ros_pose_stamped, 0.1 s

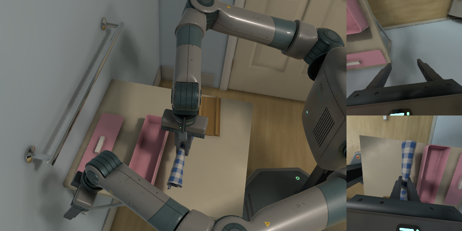R 548 36 115, 0 0 -100, 96 -28 0, 17. L 873 188 93, 46 -12 -88, 24 97 0, 92. Base. Camera 616 648 1057, -3 -62 -78, -100 3 2
right_pose: {position: {x: 0.5484, y: 0.0360, z: 0.1149}, orientation: {x: -0.800, y: -0.599, z: 0.003, w: 0.000}}
right_gripper: {position: 0.0169}
left_pose: {position: {x: 0.8732, y: 0.1880, z: 0.0935}, orientation: {x: 0.119, y: 0.963, z: -0.031, w: 0.241}}
left_gripper: {position: 0.0920}
base: {forward: 0.0000, left: 0.0000, turn_left: 0.000}

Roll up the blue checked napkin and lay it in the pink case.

right_pose: {position: {x: 0.6076, y: 0.0155, z: 0.1130}, orientation: {x: -0.796, y: -0.605, z: 0.001, w: -0.002}}
right_gripper: {position: 0.0112}
left_pose: {position: {x: 0.8734, y: 0.1878, z: 0.0934}, orientation: {x: 0.119, y: 0.963, z: -0.031, w: 0.241}}
base: {forward: 0.0000, left: -0.0001, turn_left: 0.000}
